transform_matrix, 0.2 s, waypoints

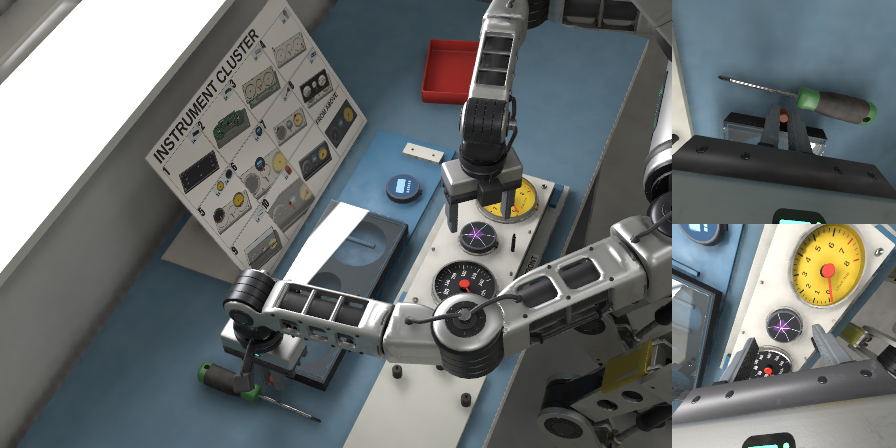R 335 97 84, 0 0 -100, -83 -56 0, 76. L 561 426 16, 0 0 -100, 99 -10 0, 12. Base. Camera 135 1038 1245, 27 -57 -77, -94 -34 -8
right matrix: 0.563 -0.826 0.004 0.335 -0.826 -0.563 -0.001 0.097 0.003 -0.002 -1.000 0.084; gripper: 0.076
left matrix: 0.101 0.995 0.000 0.561 0.995 -0.101 -0.003 0.426 -0.003 0.000 -1.000 0.016; gripper: 0.012
base: 0.000 0.000 0.000

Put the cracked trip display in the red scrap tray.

right matrix: 0.562 -0.827 0.003 0.335 -0.827 -0.562 -0.001 0.097 0.003 -0.002 -1.000 0.078
left gripper: 0.008
